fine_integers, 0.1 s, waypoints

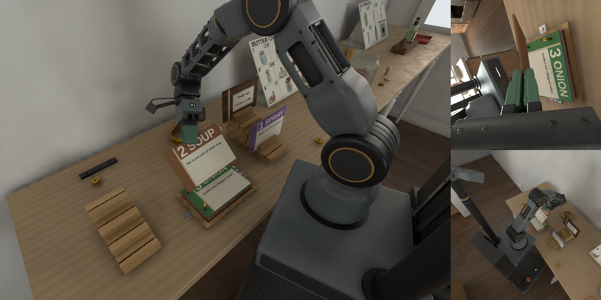R 458 20 1027, -40 63 -67, 63 -34 -70, 2. Base. Camera 134 418 1445, 35 -65 -67, -89 -46 -1
45831,2023,102731,-20598,-10302,1133,226,0,0,0

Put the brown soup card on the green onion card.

42939,1937,95677,-17409,-5492,5971,26,8,0,-3
